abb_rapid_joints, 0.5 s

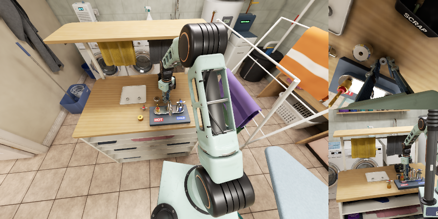R joints -21 45 2 88 -2 47 -34, 548 213 34, 0 0 -100, 85 -53 0, 24. Torso joints 368. Camera -6 146 646, 60 9 -80, 15 -99 0
MoveAbsJ [-21.0,44.6,2.1,87.8,-2.2,47.4,-33.9], vmax, fine, tool0;
g_MoveTo 24.1;
Set_torso [367.6];

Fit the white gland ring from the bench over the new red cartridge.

MoveAbsJ [-24.8,31.9,2.9,96.5,-2.2,51.4,-29.4], vmax, fine, tool0;
g_MoveTo 20.4;
